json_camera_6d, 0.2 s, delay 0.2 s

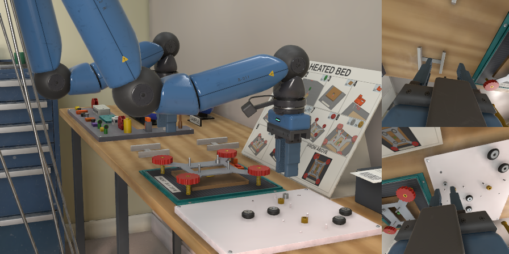R 203 88 1236, 0 98 21, 37 19 -91, 25. L -69 -4 1642, 0 98 21, 37 20 -91, 64. Base. Camera 405, 0 -98 -20
{"right": {"position": [0.203, 0.088, 1.236], "rotation": [0.929, -0.078, 0.361, 0.370, 0.194, -0.909], "gripper": 0.025}, "left": {"position": [-0.069, -0.004, 1.642], "rotation": [0.929, -0.075, 0.362, 0.370, 0.196, -0.908], "gripper": 0.064}, "base": [0.000, 0.000, 0.000]}

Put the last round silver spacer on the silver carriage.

{"right": {"position": [0.203, 0.091, 1.237], "rotation": [0.929, -0.080, 0.361, 0.370, 0.192, -0.909], "gripper": 0.025}, "left": {"position": [-0.069, -0.005, 1.642], "rotation": [0.929, -0.076, 0.362, 0.370, 0.196, -0.908], "gripper": 0.064}, "base": [0.000, 0.000, 0.000]}
